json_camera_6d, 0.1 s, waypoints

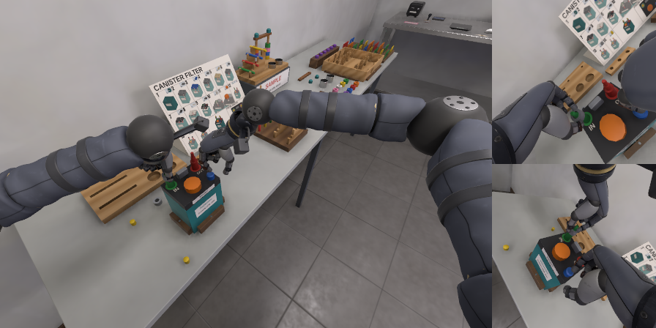R -78 15 585, 0 70 71, -98 -13 13, 17, tips 15 24 124, 15 70 125, 7 43 74, -10 40 66, -22 39 60. L -209 24 562, 0 70 72, 59 58 -56, 11, tips 15 -28 124, 15 -64 125, 7 -43 73, -10 -40 65, -22 -39 59. Base. Head -6 46. Camera 622, 0 -70 -72
{"right": {"position": [-0.078, 0.015, 0.585], "rotation": [-0.181, 0.701, -0.690, -0.983, -0.131, 0.125], "gripper": 0.017, "thumb": [0.015, 0.024, 0.124], "index": [0.015, 0.070, 0.125], "middle": [0.007, 0.043, 0.074], "ring": [-0.010, 0.040, 0.066], "little": [-0.022, 0.039, 0.060]}, "left": {"position": [-0.209, 0.024, 0.562], "rotation": [0.806, -0.423, 0.414, 0.592, 0.578, -0.562], "gripper": 0.011, "thumb": [0.015, -0.028, 0.124], "index": [0.015, -0.064, 0.125], "middle": [0.007, -0.043, 0.073], "ring": [-0.010, -0.040, 0.065], "little": [-0.022, -0.039, 0.059]}, "base": [0.000, 0.000, 0.000], "head": [-0.100, 0.799]}

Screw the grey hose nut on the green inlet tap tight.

{"right": {"position": [-0.078, 0.015, 0.585], "rotation": [-0.181, 0.706, -0.685, -0.983, -0.131, 0.125], "gripper": 0.018, "thumb": [0.015, 0.025, 0.124], "index": [0.015, 0.070, 0.125], "middle": [0.006, 0.043, 0.074], "ring": [-0.010, 0.040, 0.065], "little": [-0.022, 0.039, 0.060]}, "left": {"position": [-0.209, 0.024, 0.563], "rotation": [0.993, -0.086, 0.078, 0.116, 0.710, -0.695], "gripper": 0.000, "thumb": [0.016, -0.042, 0.121], "index": [0.017, -0.051, 0.121], "middle": [0.007, -0.043, 0.067], "ring": [-0.009, -0.040, 0.059], "little": [-0.020, -0.040, 0.054]}, "base": [0.000, 0.000, 0.000], "head": [-0.103, 0.798]}
